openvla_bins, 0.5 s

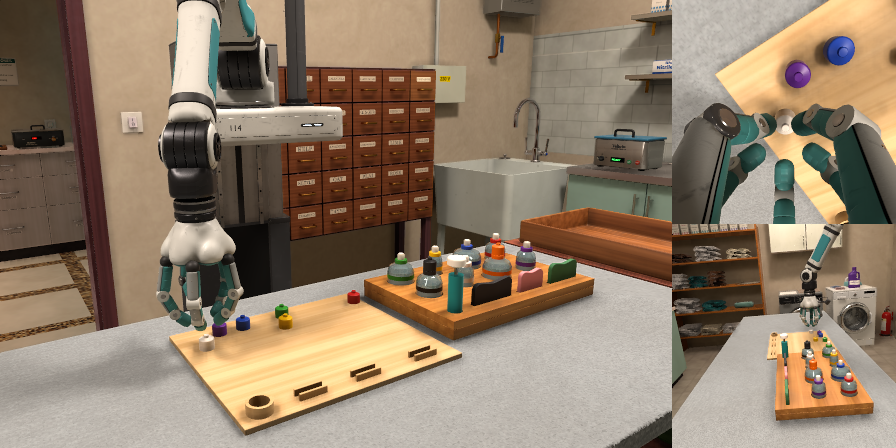R -200 137 824, 2 97 23, 62 17 -76, 33, tips 0 -24 147, 23 -8 146, 15 20 146, -14 20 147, -24 -7 146. Base. Camera 382, -1 -97 -23

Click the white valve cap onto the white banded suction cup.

129 130 129 128 128 128 53 128 128 128 128 128 128 128 128 128 128 128 128 128 128 128 128 128 128
